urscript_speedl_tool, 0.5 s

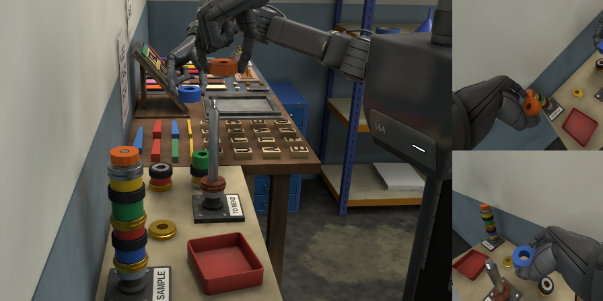R -63 264 907, 21 81 -55, -93 1 -36, 23, tips 13 15 104, 13 64 105, 5 38 53, -9 35 47, -18 35 43. L 0 151 649, 0 100 0, 100 0 0, 20, tips 14 -17 104, 13 -61 106, 5 -37 53, -8 -36 47, -18 -35 42. Base. Camera 1346, 1 39 92, 100 -3 0

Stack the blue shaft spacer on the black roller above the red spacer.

speedl(in_tool([-0.194, 0.066, 0.068, 0.00, 0.00, 0.00]), a=5) # right
rq_move(229) # right
set_thumb([0.000, 0.000, 0.000]) # right
set_index([0.000, 0.000, 0.000]) # right
set_middle([0.000, 0.000, 0.000]) # right
set_ring([0.000, 0.000, 0.000]) # right
set_little([0.000, 0.000, 0.000]) # right
speedl(in_tool([0.000, 0.000, 0.000, 0.00, 0.00, 0.00]), a=5) # left
rq_move(240) # left
set_thumb([0.000, 0.000, 0.000]) # left
set_index([0.000, 0.000, 0.000]) # left
set_middle([0.000, 0.000, 0.000]) # left
set_ring([0.000, 0.000, 0.000]) # left
set_little([0.000, 0.000, 0.000]) # left
set_base([0.000, 0.000, 0.000])
